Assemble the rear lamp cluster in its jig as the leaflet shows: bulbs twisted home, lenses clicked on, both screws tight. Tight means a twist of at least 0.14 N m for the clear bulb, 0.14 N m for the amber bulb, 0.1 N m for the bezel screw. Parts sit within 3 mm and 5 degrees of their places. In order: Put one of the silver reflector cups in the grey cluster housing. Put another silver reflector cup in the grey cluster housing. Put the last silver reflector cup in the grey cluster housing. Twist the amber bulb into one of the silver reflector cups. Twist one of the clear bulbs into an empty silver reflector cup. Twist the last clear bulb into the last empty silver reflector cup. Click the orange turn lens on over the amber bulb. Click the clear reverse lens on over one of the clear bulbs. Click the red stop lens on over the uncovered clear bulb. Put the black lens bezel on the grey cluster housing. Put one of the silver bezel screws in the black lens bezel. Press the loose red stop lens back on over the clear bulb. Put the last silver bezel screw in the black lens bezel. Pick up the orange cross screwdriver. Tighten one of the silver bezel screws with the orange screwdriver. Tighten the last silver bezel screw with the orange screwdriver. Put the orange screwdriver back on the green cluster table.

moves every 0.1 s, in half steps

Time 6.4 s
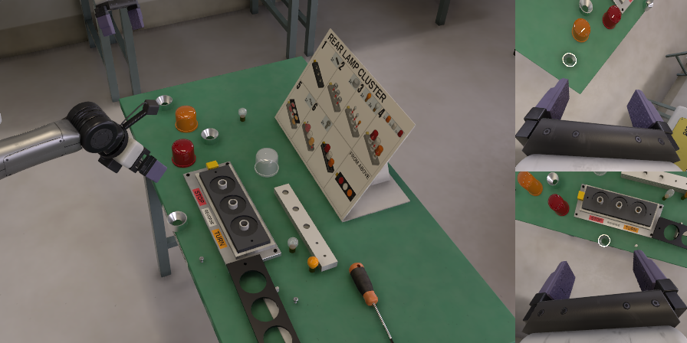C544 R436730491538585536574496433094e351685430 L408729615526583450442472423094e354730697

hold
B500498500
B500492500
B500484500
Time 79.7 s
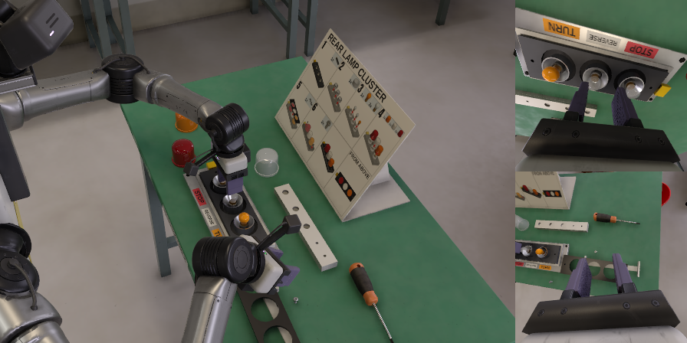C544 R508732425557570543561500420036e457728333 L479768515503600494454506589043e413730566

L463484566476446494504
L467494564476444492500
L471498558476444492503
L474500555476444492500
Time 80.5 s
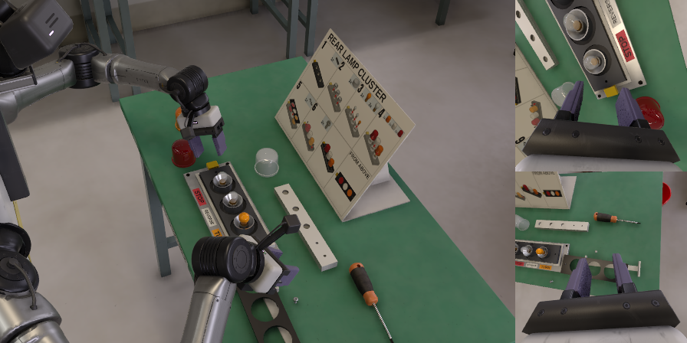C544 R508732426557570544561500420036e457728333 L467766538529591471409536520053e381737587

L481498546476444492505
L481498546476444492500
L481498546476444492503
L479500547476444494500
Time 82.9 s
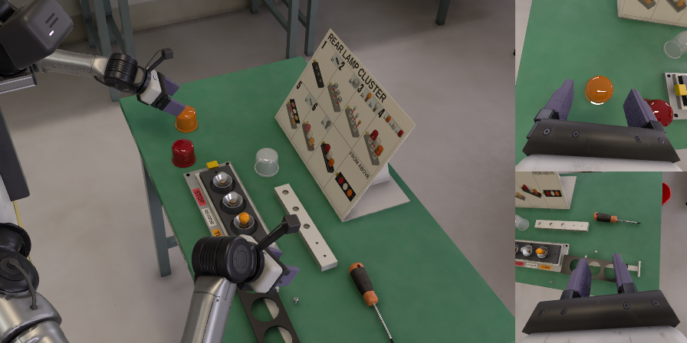C544 R508732426557570543561500420036e457728333 L443768592573566520526500403080e328735595

L511512502
L523526504500500500497
L533540507
L533548507
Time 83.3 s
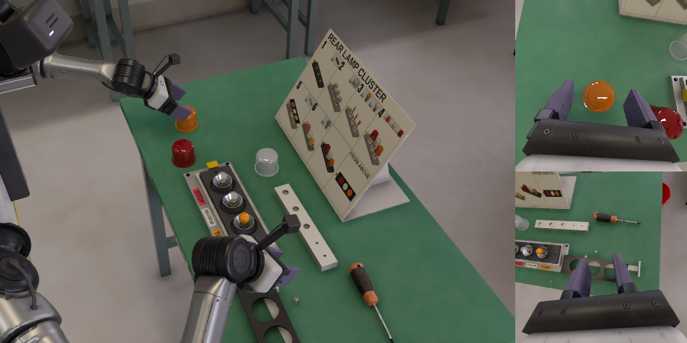C544 R508732426557570543561500420036e457728333 L448774593572566519526500403077e332740594

L521542505
L507530502500498500495
L501518502
L500512500
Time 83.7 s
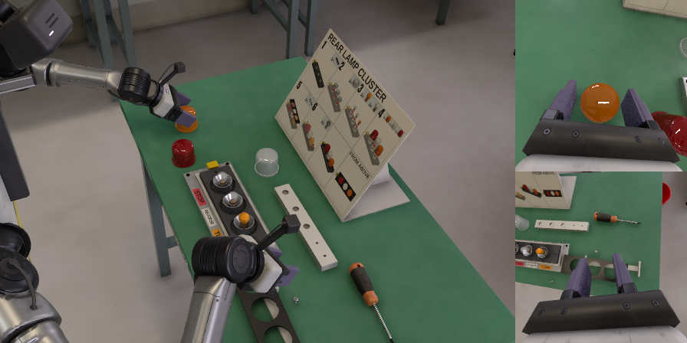C544 R508732426557570543561500420036e457728333 L450780593572566520527500404072e335744593

Le501494502
L500502500
hold
L500500500500500500472
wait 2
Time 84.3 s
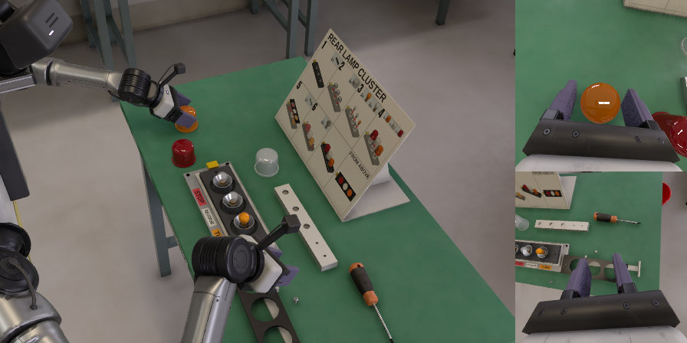C544 R508732426557570543561500420036e457728333 L450781593572566520527500404072e335744593

L500502500
hold
L500500500
hold
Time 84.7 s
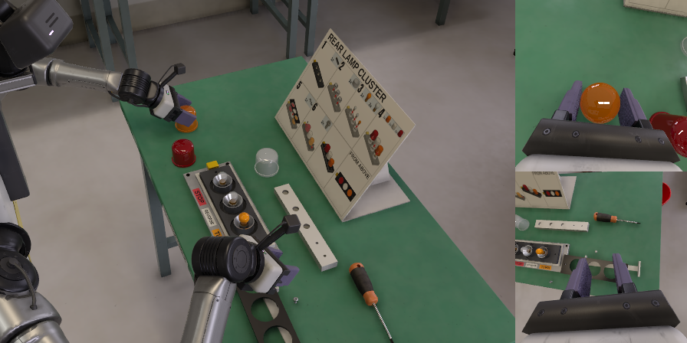C544 R508732426557570543561500420036e457728333 L450781593572566520527500404057e335744593

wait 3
L500500500
hold
hold
L500478500
L499452498
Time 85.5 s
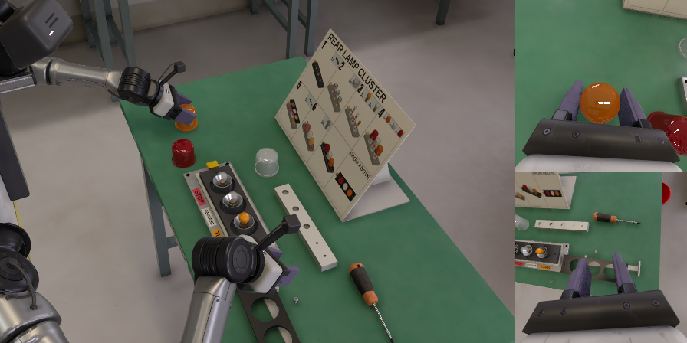C544 R508732425557570543561500420036e457728333 L450778593572566520527500404057e335743593

L503424492500502500500
L508412482500506500500
L520424452500512500500
L533450423500516500500
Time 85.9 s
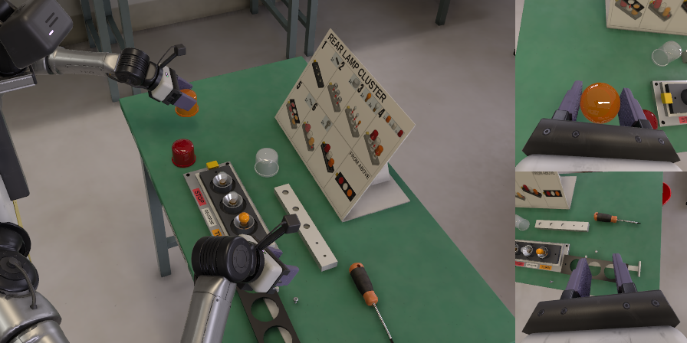C544 R508732426557570543561500420036e457728333 L452762586573566516521500402057e337739595

L540476403500520500500
L542490398500522500500e561526492
L542496398500524500500e564526488
L543500400500524500500e568528482
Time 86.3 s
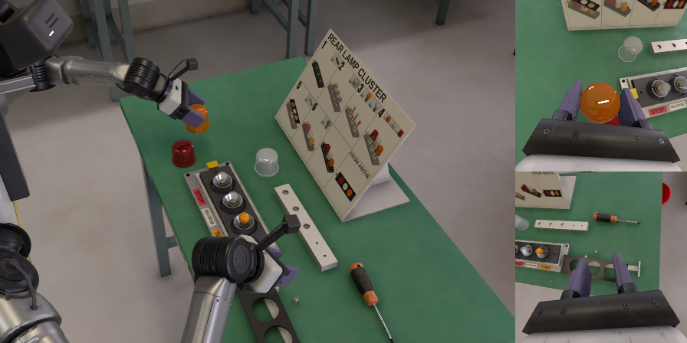C544 R508732426557570543561500420036e457728333 L461760565575566504505500400057e350745593

L542500398500524500500e571530477
L541500396499524498500e572528475
L541500396499522498500e573526472
L540500399500522500500
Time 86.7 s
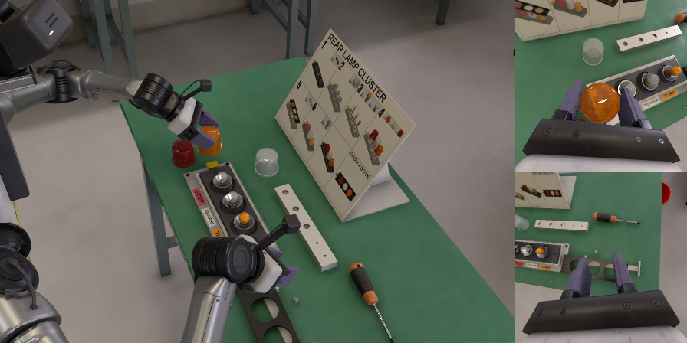C544 R508732425557570543561500420036e457728333 L470760543575566491488500401057e365751588

L540500399500524500500
L542500398498524501500
L542500398500522500500
L540498397500522500500
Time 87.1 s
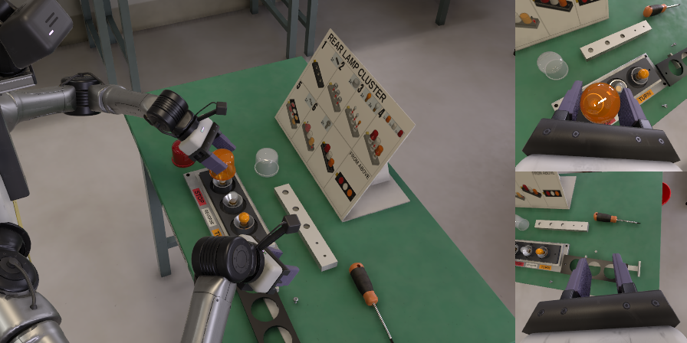C544 R508732426557570543561500420036e457728333 L479760522572566479472501404057e382755579

L538498399500522500500
L538500399500524500500e571500451
L540504399500524500500e569498450
L538508404500522500500
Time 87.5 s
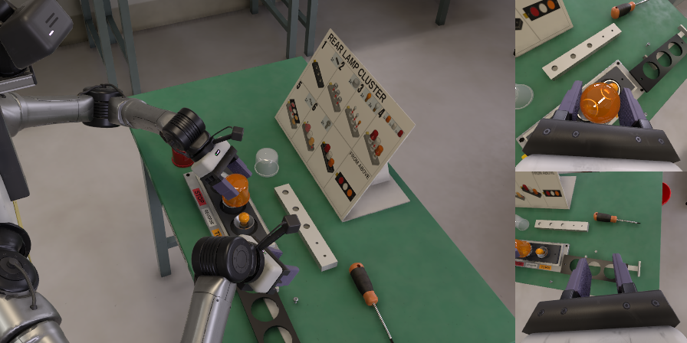C544 R508732426557570543561500420036e457728333 L488760500567566467456500410057e397755569

L529518425500516500500
L516528453499510498500
L505530481
L500522496
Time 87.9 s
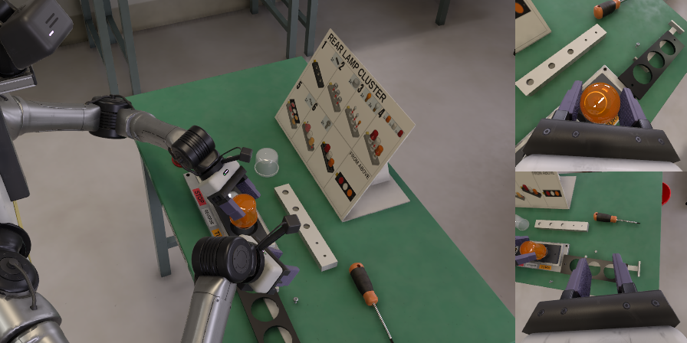C544 R508732425557570543561500420036e457728333 L491765491565566463450501413057e403758562

L501514502
L501510502
L500506500
L500504500
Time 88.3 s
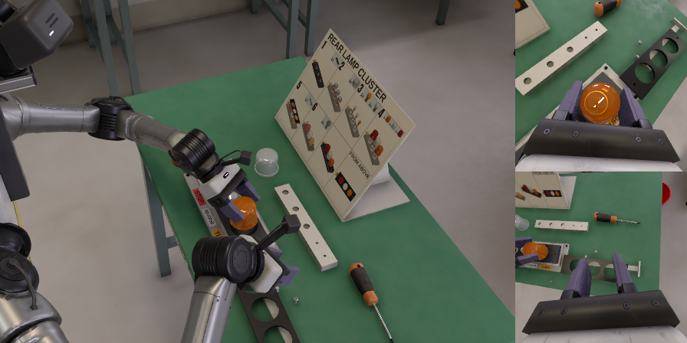C544 R508732425557570543561500420036e457728333 L491767491566566463450501413057e402759561

hold
hold
L500500500
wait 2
L500502500
L501506502
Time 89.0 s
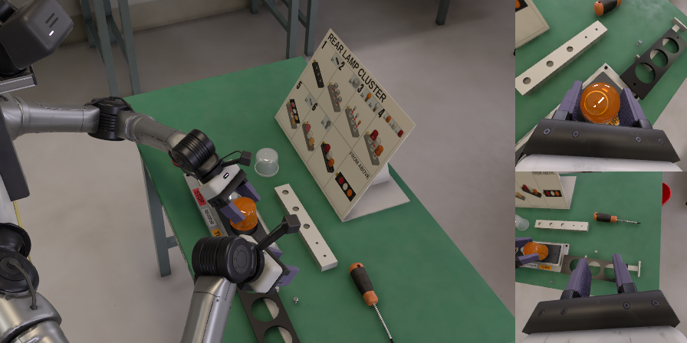C544 R508732426557570543561500420036e457728333 L491768491566566463450501413057e402759561

L501510502
L501510502
L501510502
L500510500
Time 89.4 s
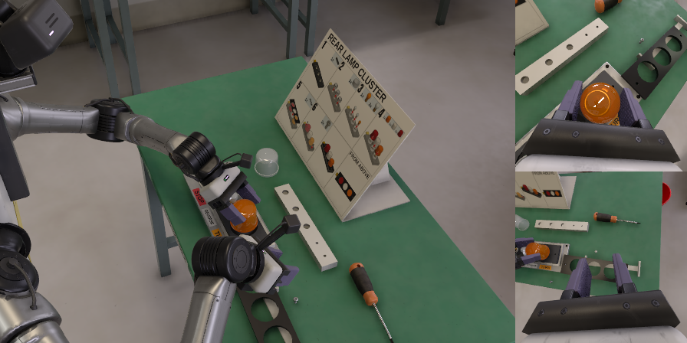C544 R508732425557570543561500420036e457728333 L491770492566566463450501413057e401760561

L500510500
L500510500
L500510500
L500510500
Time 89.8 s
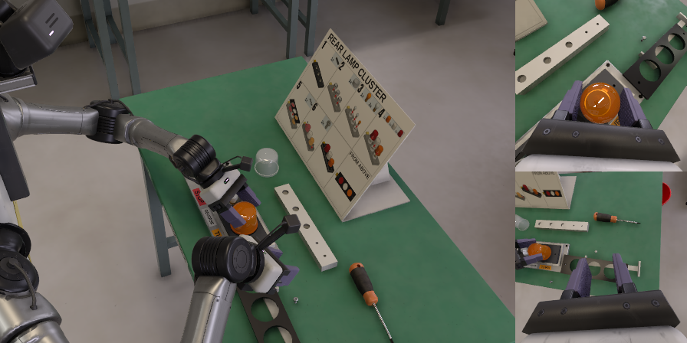C544 R508732426557570543561500420036e457728333 L491772492566566463450501413057e401761561

L500510500
L500510500
L500510500
L500510500
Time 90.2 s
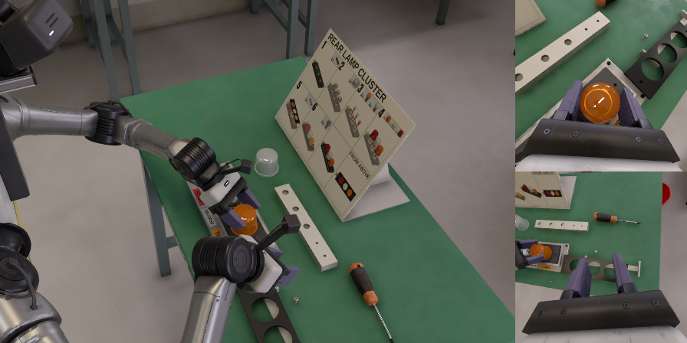C544 R508732426557570543561500420036e457728333 L491774492566566463450500413057e400762561

L500508500
L500508500500500500500
hold
hold
L500502500
L500498500
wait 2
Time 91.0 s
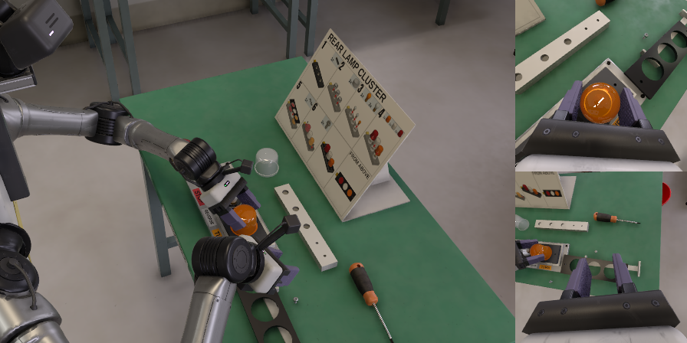C544 R508732425557570543561500420036e457728333 L491774492565566463450500413057e400762560

hold
hold
L500498500500500500514
L500498500500500500509
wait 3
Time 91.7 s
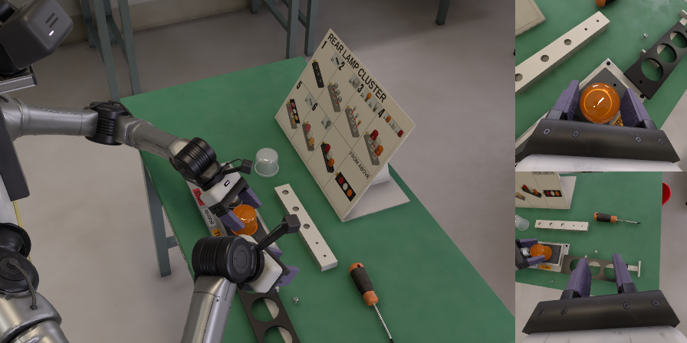C544 R508732426557570543561500420036e457728333 L491774492565566463450500413066e400762560

hold
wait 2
L500478500
L500456506500500500503
L504444533499494498500
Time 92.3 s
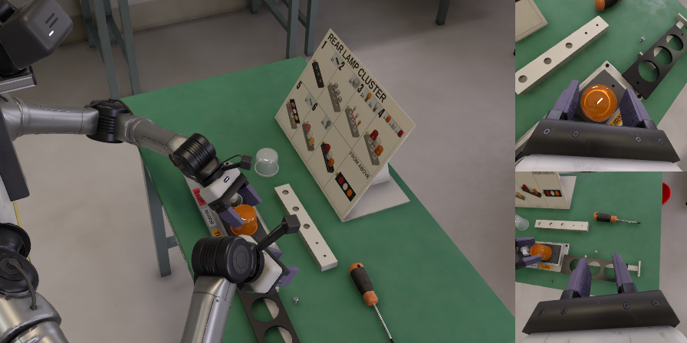C544 R508732425557570543561500420036e457728333 L491769492565566463450500413066e401760561

L508450565499488498505
L511466590499484498500
L512484605499482498503
L512496609499482496500
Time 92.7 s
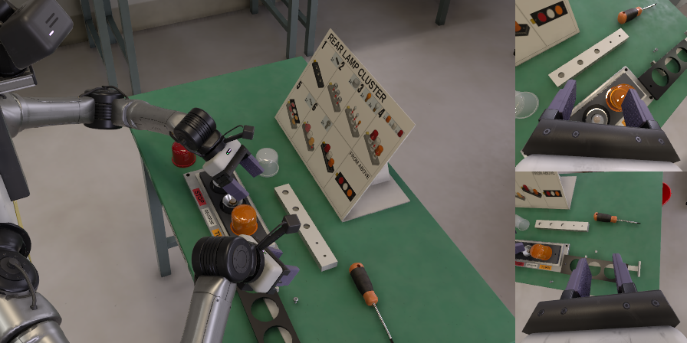C544 R508732426557570544561500420036e457728333 L493762509570565470460500408074e397756569

L511498607499482496500e461486538
L511500607499482496500e464486535
L514500608499480496505e467488530
L512504609499480496500
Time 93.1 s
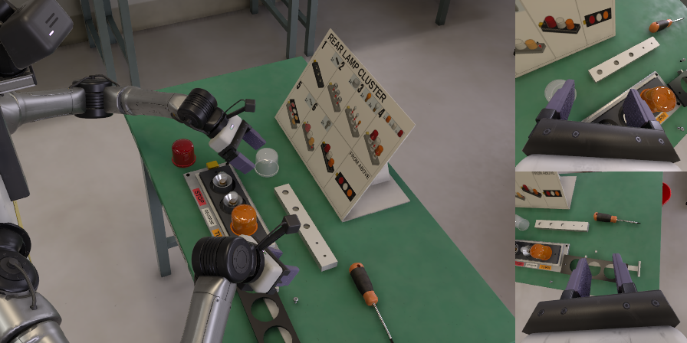C544 R508732426557570543561500420036e457728333 L496762532575562479472500404079e389753576

L512506603499482496500
L507518581499486498500
L506526554499490498500
L503528525
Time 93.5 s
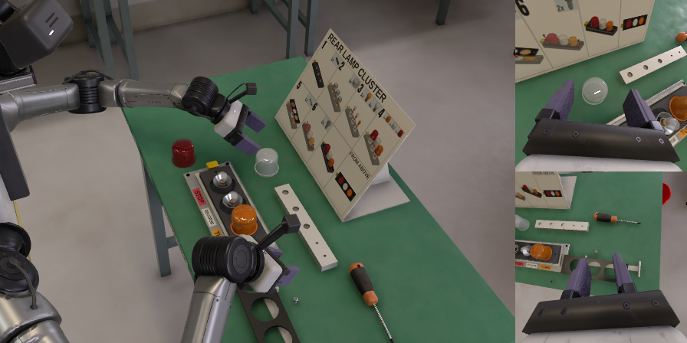C544 R508732426557570544561500420036e457728333 L497765550578561486483500402079e385753579

L500522506
L499512498
L500506500
hold
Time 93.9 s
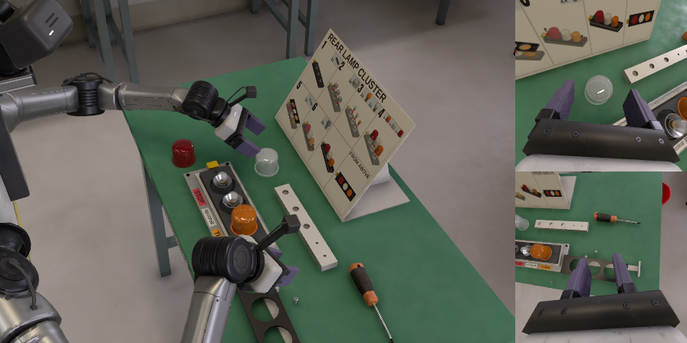C544 R508732425557570543561500420036e457728333 L497768550578561486483500401079e384754579

hold
hold
L509508496
L519516495
L529526493502500499500
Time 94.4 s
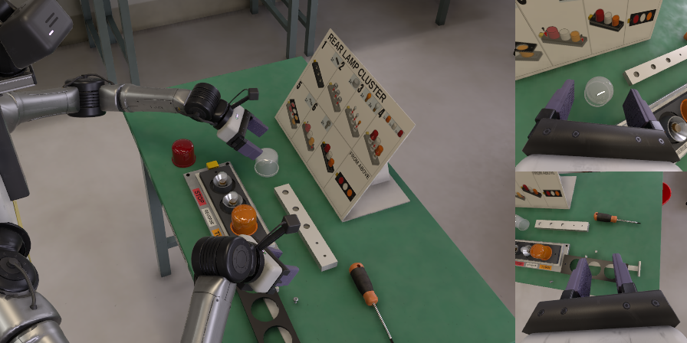C544 R508732426557570543561500420036e457728333 L499770550578561486483500401079e385755577

L534532493502498499497
L528536494
L518534497
L508528499
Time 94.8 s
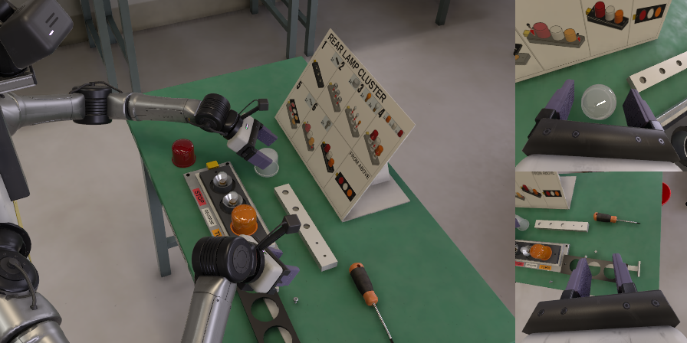C544 R508732425557570543561500420036e457728333 L505777549579561487484500401078e390758573

L502520499500500500494
L500514500
L500508500
L500504500
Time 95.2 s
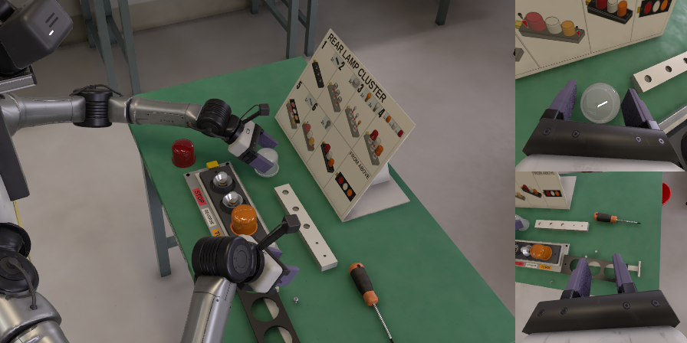C544 R508732426557570543561500420036e457728333 L506780549578561487484500401072e390759572

hold
L500500500500500500472
L500500500
hold
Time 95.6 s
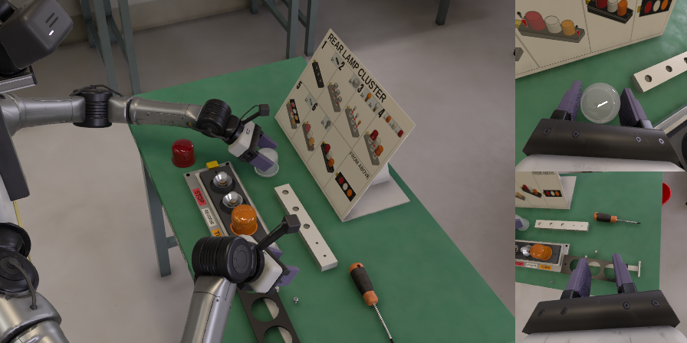C544 R508732426557570543561500420036e457728333 L506780549579561487484500401057e390759572

hold
hold
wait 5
L500482500
L499458498
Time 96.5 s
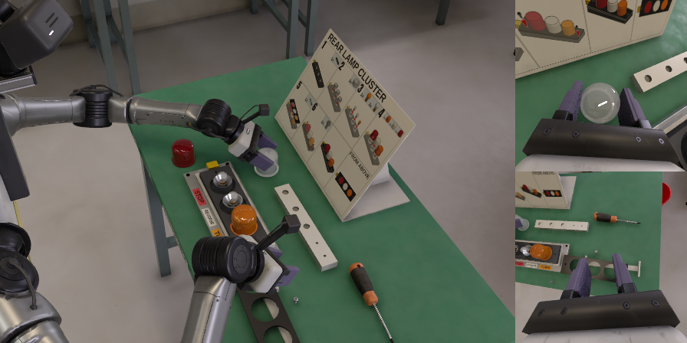C544 R508732425557570543561500420036e457728333 L505779549578561487484500401056e390758572

L499430496500502500500
L493416488500504500500
L480422465500512500500
L467444438500518500500
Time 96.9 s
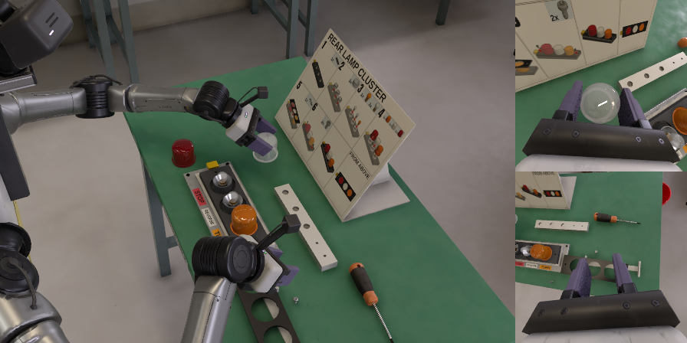C544 R508732426557570544561500420036e457728333 L504764545578560484480500402056e391753575

L458470420500524500500
L455488410500526500500e493500505
L452498409500528500500e494502502
L452500409500528500500
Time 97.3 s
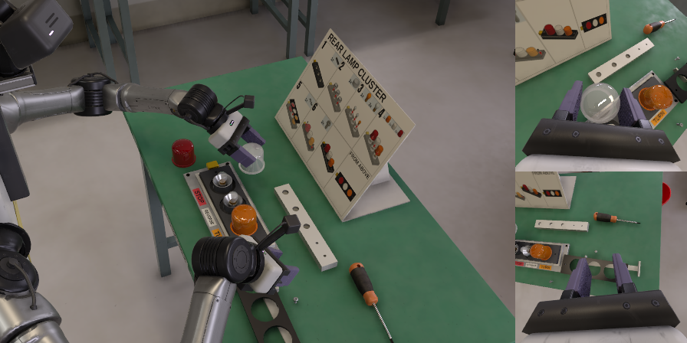C544 R508732425557570543561500420036e457728333 L494759527574560471463501407056e389753576

L452506409499528503500
L454512415499526503500
L466522434500520500500
L479530461499512498500
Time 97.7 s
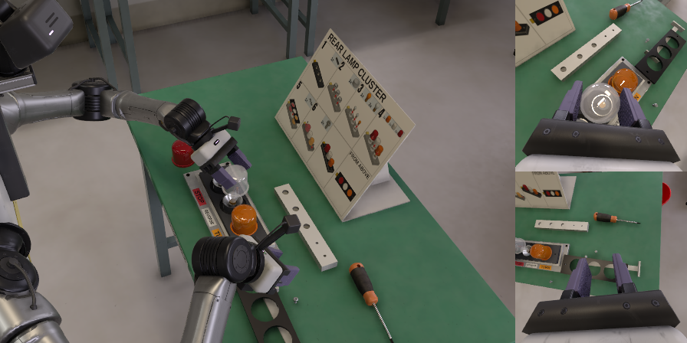C544 R508732425557570543561500420036e457728333 L485762510567561458447501415056e389755574

L491528482
L496522495
L500512500
L501510502
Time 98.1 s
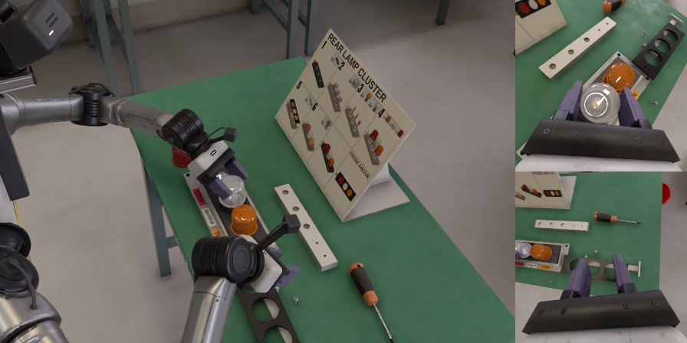C544 R508732426557570543561500420036e457728333 L484767508567560457445500416056e388758574

hold
L500504500
hold
L500502500
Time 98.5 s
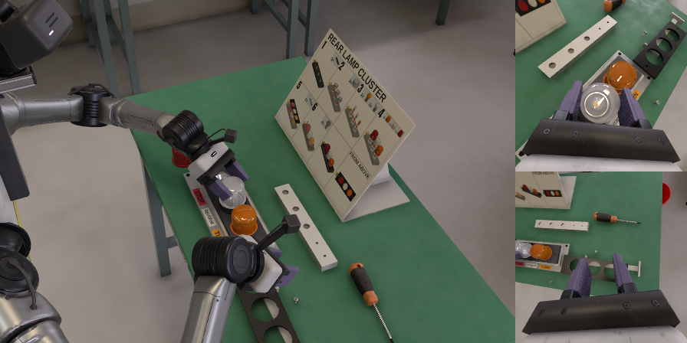C544 R508732426557570543561500420036e457728333 L484768508567560457445500416056e388759573

hold
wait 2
L500502500
L501506502
L501510502
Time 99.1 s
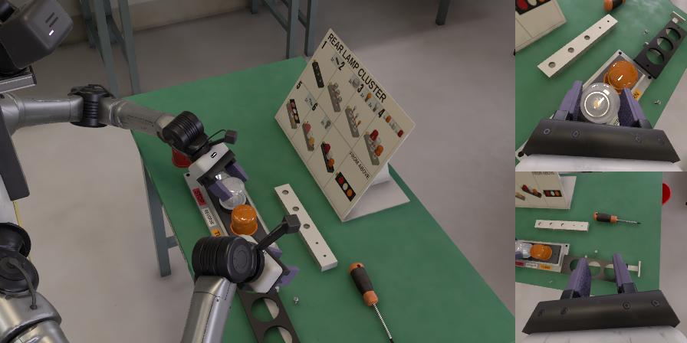C544 R508732426557570543561500420036e457728333 L484769508567560457445500416056e387759573

L500510500
L500510500
L500510500
L500512500
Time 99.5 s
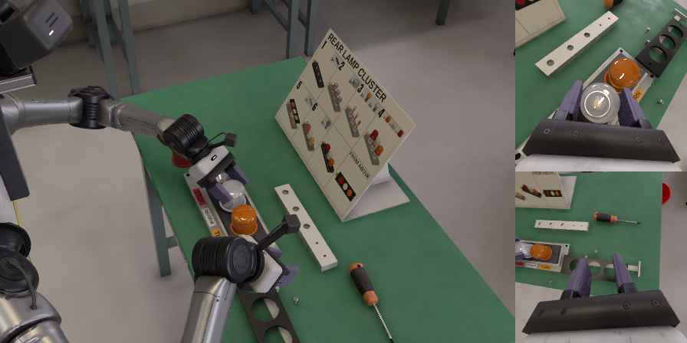C544 R508732425557570543561500420036e457728333 L484771508567560457445500416056e387760573

L500512500
L500512500
L500510500
L500510500
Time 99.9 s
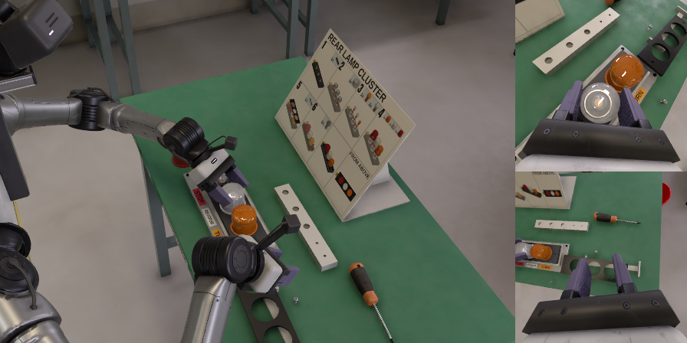C544 R508732425557570543561500420036e457728333 L484773508567560457445500416056e386761573

L500510500
L500510500
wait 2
L500502500
L500498500
hold
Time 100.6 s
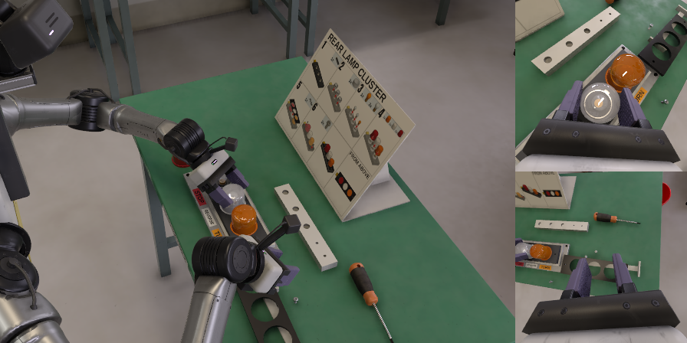C544 R508732425557570543561500420036e457728333 L484774508567560457445500416056e386761572

L500496500
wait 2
L501496502500502500514
L501496502500502500510
hold
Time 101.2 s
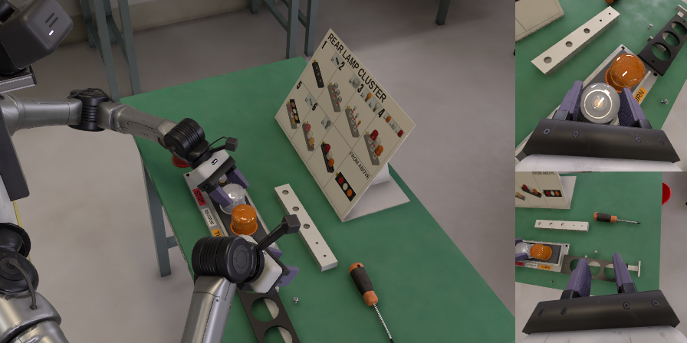C544 R508732425557570543561500420036e457728333 L484774508567561456445500416056e386761572

hold
L498502501
hold
hold
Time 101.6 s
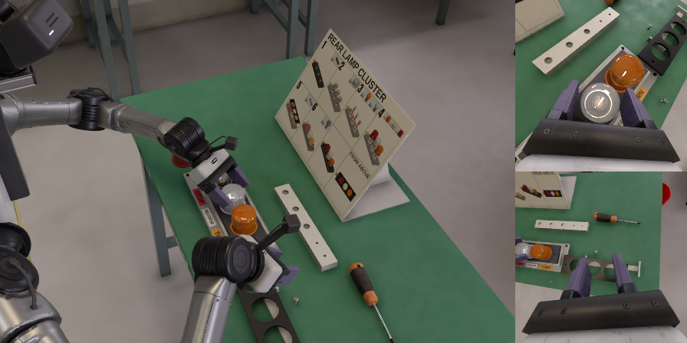C544 R508732426557570543561500420036e457728333 L484773508567561456445500417066e386761573

hold
hold
L499480503500498500500
L493462509501496502503
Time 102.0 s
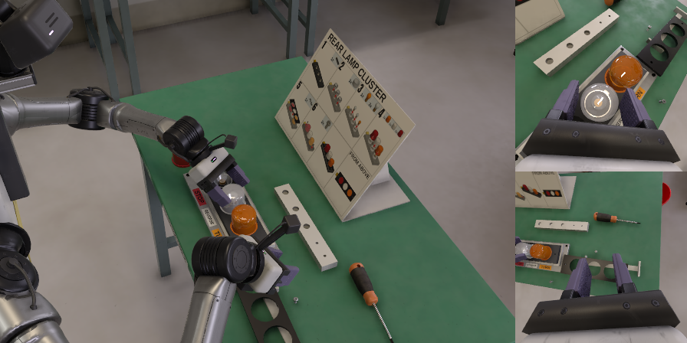C544 R508732425557570543561500420036e457728333 L484771509567560457446500416066e386761573

L471462537501492504500
L450476564501486504505
L435488581501480504500e426478552
L433496582502480506504
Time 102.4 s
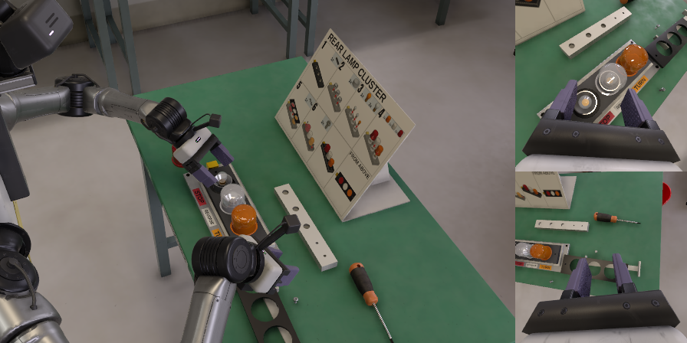C544 R508732426557570544561500420036e457728333 L473766522570563465455500410074e377756581

L435500581502480506500
L437500582502480506500
L435502581502480506500
L435502581502480506505
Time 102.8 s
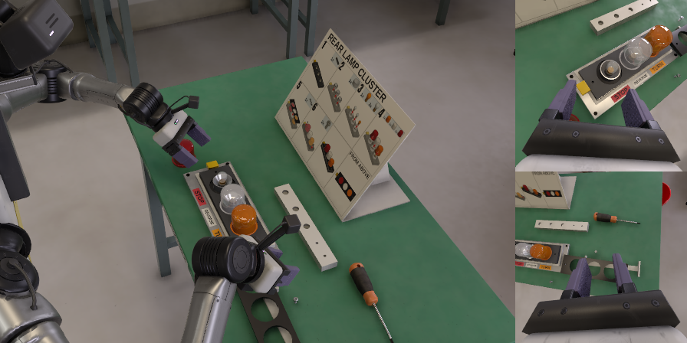C544 R508732425557570544561500420036e457728333 L459766539571566477469500405078e359751589

L435502583502480506500
L437502580502480506500
L447502568501482504500e427454517
L459502550501488504500
